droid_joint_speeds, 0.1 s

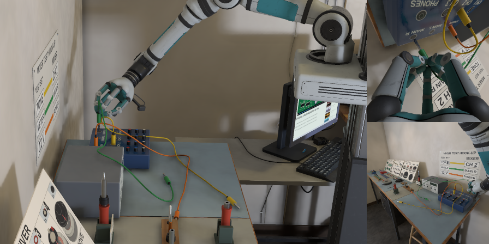R joints 9 71 68 83 54 -132, 801 84 126, 43 74 -52, 25 45 86, 10, tips 0 -13 144, 11 -4 143, 9 9 145, -9 9 145, -11 -4 144. Torso joints 838. Camera 243 1944 853, 13 -92 -36, -99 -16 5

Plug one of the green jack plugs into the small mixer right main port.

[0.00, 0.06, -0.06, 0.01, 0.00, 0.00, 1.00, 0.000, 0.000, 0.000, 0.000, 0.000, 0.000, 0.000, 0.000, 0.000, 0.000, 0.000, 0.000, 0.000, 0.000, 0.000, 0.000]
